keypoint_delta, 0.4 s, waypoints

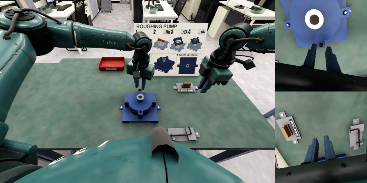R 271 343 318, 0 100 0, 0 0 -100, 14. L 12 390 378, 0 100 -2, -91 1 41, 22. Base. Head 10 49. Camera 488, 0 75 66, 100 0 0

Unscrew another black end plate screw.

R500500500 L500519500513499516489499485 B500500500 E500500
